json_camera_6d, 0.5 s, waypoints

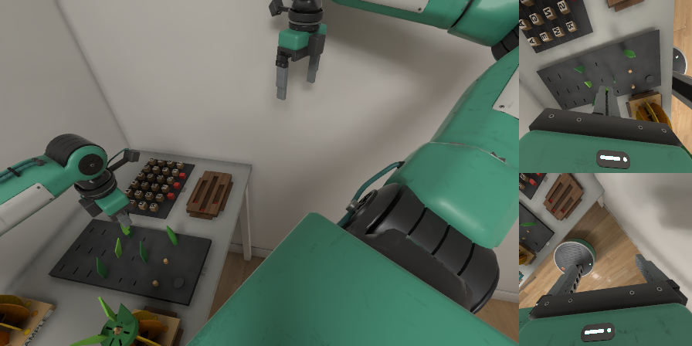R 91 -212 562, 0 70 71, 67 -52 52, 110. L -330 117 573, 0 70 71, 79 44 -43, 2. Base. Camera 655, 0 -70 -71
{"right": {"position": [0.091, -0.212, 0.562], "rotation": [-0.738, -0.480, 0.474, 0.675, -0.524, 0.520], "gripper": 0.110}, "left": {"position": [-0.330, 0.117, 0.573], "rotation": [0.619, -0.561, 0.551, 0.786, 0.444, -0.431], "gripper": 0.002}, "base": [0.000, 0.000, 0.000]}

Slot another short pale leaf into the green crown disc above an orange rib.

{"right": {"position": [0.091, -0.212, 0.562], "rotation": [-0.738, -0.481, 0.473, 0.675, -0.525, 0.519], "gripper": 0.110}, "left": {"position": [-0.297, 0.145, 0.467], "rotation": [1.000, 0.017, -0.008, -0.017, 0.705, -0.709], "gripper": 0.000}, "base": [0.000, 0.000, 0.000]}
